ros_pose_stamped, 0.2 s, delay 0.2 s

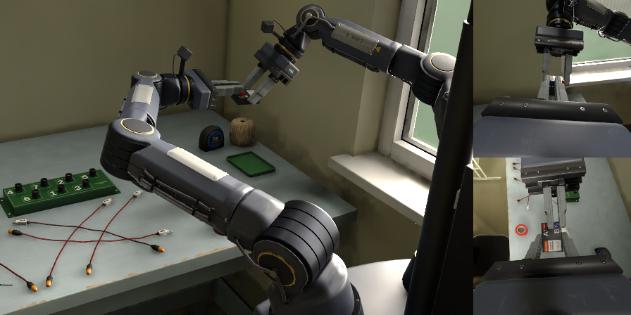R 630 27 277, 9 64 -76, 99 5 16, 39. L 636 59 293, 6 -99 -8, -99 -5 -16, 10. Camera -691 668 809, 82 -38 -43, -40 -91 6
right_pose: {position: {x: 0.6298, y: 0.0266, z: 0.2775}, orientation: {x: -0.625, y: -0.700, z: -0.287, w: 0.192}}
right_gripper: {position: 0.0387}
left_pose: {position: {x: 0.6363, y: 0.0588, z: 0.2934}, orientation: {x: 0.495, y: -0.545, z: 0.529, w: 0.422}}
left_gripper: {position: 0.0097}

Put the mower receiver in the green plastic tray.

right_pose: {position: {x: 0.6298, y: 0.0256, z: 0.2770}, orientation: {x: -0.625, y: -0.699, z: -0.288, w: 0.193}}
right_gripper: {position: 0.0295}
left_pose: {position: {x: 0.6359, y: 0.0574, z: 0.2951}, orientation: {x: 0.496, y: -0.546, z: 0.528, w: 0.422}}
left_gripper: {position: 0.0247}
